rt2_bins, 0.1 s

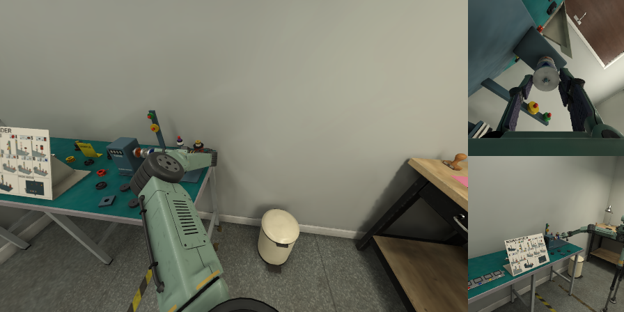R 810 451 115, 0 100 0, -69 0 72, 48. Base. Camera 243 12 553, 80 11 -58, 14 -99 0

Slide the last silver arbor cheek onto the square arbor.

0 128 129 128 128 128 128 125 128 128 128
